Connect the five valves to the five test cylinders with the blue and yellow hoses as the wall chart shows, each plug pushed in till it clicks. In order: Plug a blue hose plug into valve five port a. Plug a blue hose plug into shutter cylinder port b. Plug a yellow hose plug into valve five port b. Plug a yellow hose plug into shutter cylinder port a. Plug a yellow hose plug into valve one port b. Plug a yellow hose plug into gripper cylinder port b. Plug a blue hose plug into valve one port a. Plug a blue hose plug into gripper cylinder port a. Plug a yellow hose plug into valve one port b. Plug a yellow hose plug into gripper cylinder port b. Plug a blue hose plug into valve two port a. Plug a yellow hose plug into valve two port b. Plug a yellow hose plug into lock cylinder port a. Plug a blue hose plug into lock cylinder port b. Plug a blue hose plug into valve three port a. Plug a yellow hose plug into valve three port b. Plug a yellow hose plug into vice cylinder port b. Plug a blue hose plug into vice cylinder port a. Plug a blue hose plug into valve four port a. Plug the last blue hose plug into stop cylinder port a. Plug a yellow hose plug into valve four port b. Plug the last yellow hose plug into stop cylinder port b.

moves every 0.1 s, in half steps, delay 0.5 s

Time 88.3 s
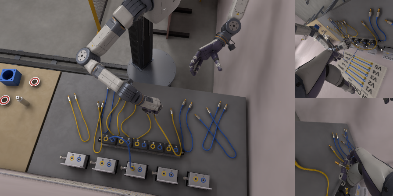C567 R500768339511591460598496519001t518535606i519558608m506545563r490543556l478542551e417744407 L559714370484498401584448487096t515512623i521394624m504394625r487393622l472396602e612671487

R455500481461500493500
R454500479463500493500
R450500476464500495500
R440500470466500494500
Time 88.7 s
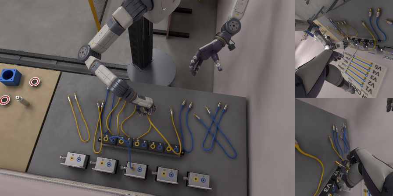C567 R493766335515577438598497520001t518535606i519558608m506545563r490543556l478542551e415754419 L559714370484498401584448487096t515512623i521394624m504394625r487393622l472396602e612671487

R431500465469500494500
R419498458480500497500
R408498451
R406498447
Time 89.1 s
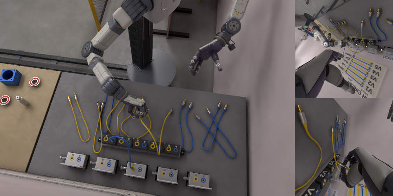C567 R484765331519556420598498522001t518535606i519558608m506545563r490543556l478542551e417762430 L559714370484498401584448487096t515512623i521394624m504394625r487393622l472396602e612671487

R406498449e489474461
R414498454e489472463
R425500459e493474464
R439508466t502511494i502489494
